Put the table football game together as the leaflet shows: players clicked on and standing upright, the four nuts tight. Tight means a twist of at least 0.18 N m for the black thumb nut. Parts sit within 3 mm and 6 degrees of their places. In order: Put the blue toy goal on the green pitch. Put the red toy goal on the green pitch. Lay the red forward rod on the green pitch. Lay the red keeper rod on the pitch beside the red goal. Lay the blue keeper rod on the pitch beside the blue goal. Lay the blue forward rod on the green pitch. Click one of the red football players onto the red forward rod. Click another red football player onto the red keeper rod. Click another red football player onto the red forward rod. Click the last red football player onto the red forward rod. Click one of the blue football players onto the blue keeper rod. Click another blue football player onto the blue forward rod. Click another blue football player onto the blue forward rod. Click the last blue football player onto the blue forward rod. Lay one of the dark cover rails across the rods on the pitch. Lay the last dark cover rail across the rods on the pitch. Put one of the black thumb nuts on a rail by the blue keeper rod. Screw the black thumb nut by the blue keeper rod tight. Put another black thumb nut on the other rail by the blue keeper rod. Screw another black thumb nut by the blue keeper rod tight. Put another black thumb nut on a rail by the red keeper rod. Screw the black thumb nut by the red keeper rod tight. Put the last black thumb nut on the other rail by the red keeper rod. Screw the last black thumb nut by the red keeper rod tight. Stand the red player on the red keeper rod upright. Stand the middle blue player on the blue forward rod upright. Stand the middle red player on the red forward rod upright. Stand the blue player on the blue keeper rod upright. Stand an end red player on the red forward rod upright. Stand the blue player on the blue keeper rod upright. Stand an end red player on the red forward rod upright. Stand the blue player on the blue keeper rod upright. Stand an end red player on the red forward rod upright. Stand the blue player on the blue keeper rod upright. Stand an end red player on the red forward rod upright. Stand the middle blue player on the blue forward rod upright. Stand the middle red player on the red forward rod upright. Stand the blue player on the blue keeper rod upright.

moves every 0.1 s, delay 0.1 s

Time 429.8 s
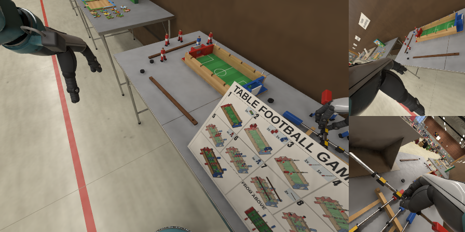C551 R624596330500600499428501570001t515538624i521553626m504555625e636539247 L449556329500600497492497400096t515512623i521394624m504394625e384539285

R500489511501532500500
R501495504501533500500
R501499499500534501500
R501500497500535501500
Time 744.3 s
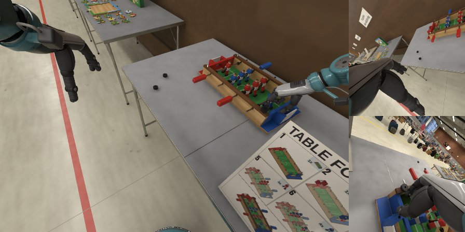C551 R602610354501600499408501540022t515521625i515572625m507544574e615551279 L449555329500600497492497400096t515512623i521394624m504394625e385539285

R495501483i501497500
R489500488i500501500
R486500495i499502501
R486500500i499503501
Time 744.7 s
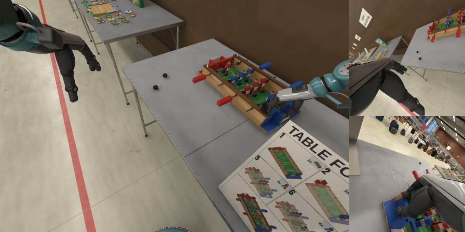C551 R598610349501600499408501539020t515521625i516569625m507544574e620551274 L449555329500600497492497400096t515512623i521394624m504394625e385539285

R486500504
R486500508i499506500
R490500512i499508500
R495500514i499509501
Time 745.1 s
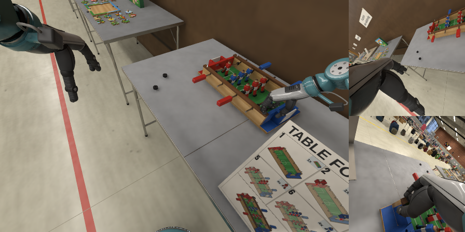C551 R594610351501600498408501539020t515521625i517567625m507544574e618552276 L449555329500600497492497400096t515512623i521394624m504394625e385539285

R500499516i498509501
R505500515i498504500
R509500512
R508500507i499498500
